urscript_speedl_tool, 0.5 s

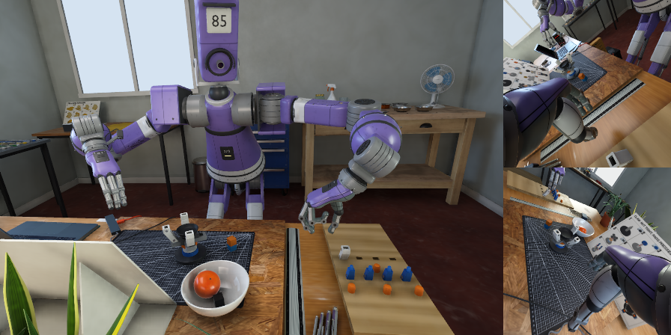R -408 308 711, -1 100 0, 63 0 -77, 96, tips 15 -12 123, 21 106 124, 4 106 125, -13 107 122. L 161 366 594, -1 100 1, 97 1 -23, 32, tips 15 -24 124, 24 -71 126, 6 -70 125, -10 -40 66. Base. Camera 479, -1 32 95, 100 4 0

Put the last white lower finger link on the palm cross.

speedl(in_tool([0.000, 0.000, 0.000, 0.00, 0.00, 0.00]), a=5) # right
rq_move(0) # right
set_thumb([0.000, 0.000, 0.000]) # right
set_index([0.000, 0.000, 0.000]) # right
set_middle([0.000, 0.000, 0.000]) # right
set_ring([0.000, 0.000, 0.000]) # right
speedl(in_tool([-0.004, 0.115, 0.029, -0.01, -0.02, -0.26]), a=5) # left
rq_move(169) # left
set_thumb([0.000, 0.000, 0.000]) # left
set_index([0.000, 0.000, 0.000]) # left
set_middle([0.000, 0.000, 0.000]) # left
set_ring([0.000, 0.000, 0.000]) # left
set_base([0.000, 0.000, 0.000])
